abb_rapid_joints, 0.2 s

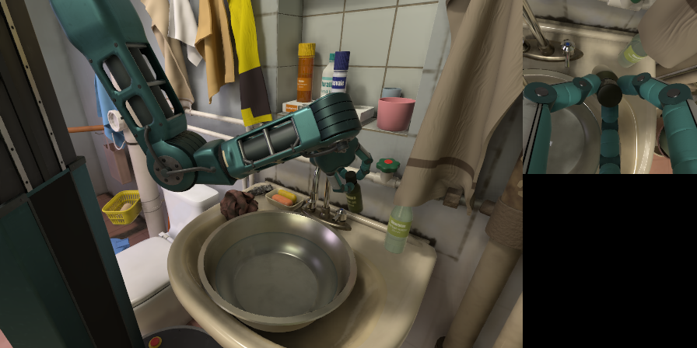R joints 12 15 100 63 -105 61, 540 66 318, 55 36 -75, 44 -89 -10, 19, tips 0 -19 153, 15 8 152, -15 9 152. Torso joints 781. Base. Camera 331 -455 577, 1 91 -42, 100 -2 -1
MoveAbsJ [12.4,14.6,100.5,62.7,-104.9,61.4], vmax, fine, tool0;
g_MoveTo 18.8;
Set_thumb [0.0,-19.1,152.6];
Set_index [14.6,8.4,151.8];
Set_middle [-14.9,8.6,152.5];
Set_torso [780.6];
Set_base [0.0,0.0,0.0];

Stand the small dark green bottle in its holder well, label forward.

MoveAbsJ [12.8,10.7,104.8,70.2,-100.5,58.8], vmax, fine, tool0;
g_MoveTo 4.4;
Set_thumb [0.0,-7.2,147.4];
Set_index [1.0,0.6,144.8];
Set_middle [-1.0,0.7,145.3];
